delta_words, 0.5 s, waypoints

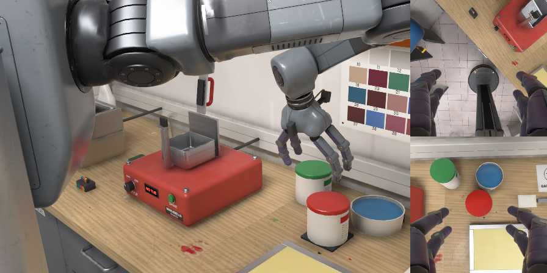R 234 519 1097, 25 94 23, 67 0 -74, 121, tips 22 -71 176, 22 70 176, -22 70 176, -22 -70 176. L -417 266 1170, 0 100 0, 100 0 -5, 151, tips 22 88 176, 22 -88 176, -22 -88 176, -22 88 176. Camera 759, -2 37 93, 100 6 0

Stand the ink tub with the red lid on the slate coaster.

done
